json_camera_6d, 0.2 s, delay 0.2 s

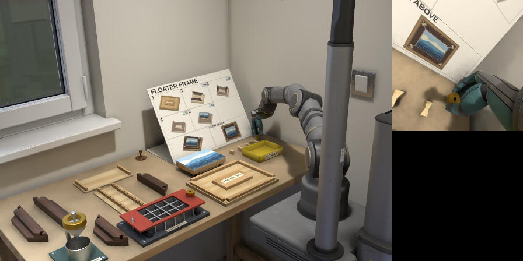R 257 22 1924, 7 96 27, -33 -23 91, 21, tips 13 22 104, 18 56 105, 3 55 105. Base. Camera 749, -4 -93 -36
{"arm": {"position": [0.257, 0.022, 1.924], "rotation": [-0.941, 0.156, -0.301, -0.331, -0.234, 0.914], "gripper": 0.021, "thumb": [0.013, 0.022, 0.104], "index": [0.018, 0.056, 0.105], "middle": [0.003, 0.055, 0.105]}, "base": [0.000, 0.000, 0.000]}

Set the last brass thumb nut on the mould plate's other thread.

{"arm": {"position": [0.256, -0.002, 1.915], "rotation": [-0.941, 0.156, -0.301, -0.331, -0.233, 0.914], "gripper": 0.006, "thumb": [0.014, 0.032, 0.102], "index": [0.017, 0.049, 0.104], "middle": [0.004, 0.051, 0.104]}, "base": [0.000, 0.000, 0.000]}
